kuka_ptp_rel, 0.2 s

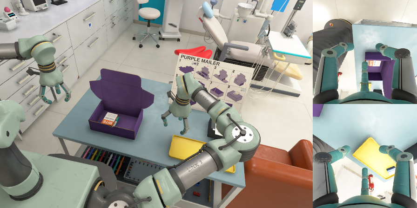R joints 119 55 -112 101 -108 107 -92, 479 -330 134, 1 1 -100, 19 -98 -1, 78, tips 0 -47 146, 40 23 146, -41 24 146. L joints 125 42 -109 107 -98 107 55, 450 211 197, 0 0 -100, 87 49 0, 60, tips 0 38 147, 33 -19 147, -33 -19 147. Torso joints 325. Base. Camera -115 -286 809, 72 7 -69, 18 -98 9

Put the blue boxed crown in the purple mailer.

R: PTP_REL {A1 1.63, A2 4.38, A3 -2.00, A4 -2.87, A5 -2.06, A6 2.15, A7 -0.48}
R: GRIP(78.2)
L: GRIP(60.3)
